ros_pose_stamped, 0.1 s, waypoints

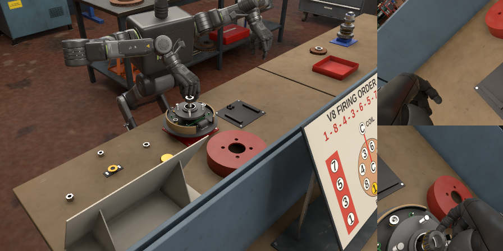R 458 -130 978, 0 0 -100, 92 40 0, 19, tips 16 23 124, 16 70 126, 7 45 62, -10 43 56, -22 42 51. L 421 260 1043, 0 0 -100, -100 -2 0, 31, tips 15 -15 125, 15 -78 125, 6 -43 74, -10 -40 66, -22 -39 60. Base. Camera 1394 -738 1639, -69 44 -58, 55 83 -3
right_pose: {position: {x: 0.4575, y: -0.1303, z: 0.9785}, orientation: {x: 0.546, y: 0.838, z: -0.001, w: 0.001}}
right_gripper: {position: 0.0194}
right_thumb: {thumb_x: 0.0155, thumb_y: 0.0231, thumb_z: 0.1243}
right_index: {index_x: 0.0156, index_y: 0.0699, index_z: 0.1256}
right_middle: {middle_x: 0.0066, middle_y: 0.0451, middle_z: 0.0623}
right_ring: {ring_x: -0.0104, ring_y: 0.0430, ring_z: 0.0562}
right_little: {little_x: -0.0222, little_y: 0.0421, little_z: 0.0511}
left_pose: {position: {x: 0.4214, y: 0.2598, z: 1.0429}, orientation: {x: 0.714, y: -0.700, z: -0.001, w: 0.002}}
left_gripper: {position: 0.0308}
left_thumb: {thumb_x: 0.0153, thumb_y: -0.0151, thumb_z: 0.1245}
left_index: {index_x: 0.0148, index_y: -0.0782, index_z: 0.1254}
left_middle: {middle_x: 0.0060, middle_y: -0.0434, middle_z: 0.0743}
left_ring: {ring_x: -0.0099, ring_y: -0.0401, ring_z: 0.0662}
left_little: {little_x: -0.0216, little_y: -0.0393, little_z: 0.0598}
base: {forward: 0.0000, left: 0.0000, turn_left: 0.000}

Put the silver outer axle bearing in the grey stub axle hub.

right_pose: {position: {x: 0.4575, y: -0.1303, z: 0.9725}, orientation: {x: 0.546, y: 0.838, z: -0.001, w: 0.001}}
right_gripper: {position: 0.0044}
right_thumb: {thumb_x: 0.0165, thumb_y: 0.0387, thumb_z: 0.1213}
right_index: {index_x: 0.0174, index_y: 0.0540, index_z: 0.1216}
right_middle: {middle_x: 0.0066, middle_y: 0.0451, middle_z: 0.0622}
right_ring: {ring_x: -0.0105, ring_y: 0.0433, ring_z: 0.0560}
right_little: {little_x: -0.0216, little_y: 0.0417, little_z: 0.0510}
left_pose: {position: {x: 0.4211, y: 0.2593, z: 1.0435}, orientation: {x: 0.715, y: -0.699, z: 0.002, w: 0.002}}
left_gripper: {position: 0.0297}
left_thumb: {thumb_x: 0.0161, thumb_y: -0.0158, thumb_z: 0.1245}
left_index: {index_x: 0.0147, index_y: -0.0779, index_z: 0.1254}
left_middle: {middle_x: 0.0060, middle_y: -0.0434, middle_z: 0.0737}
left_ring: {ring_x: -0.0099, ring_y: -0.0408, ring_z: 0.0658}
left_little: {little_x: -0.0214, little_y: -0.0393, little_z: 0.0598}
base: {forward: 0.0000, left: -0.0001, turn_left: 0.000}
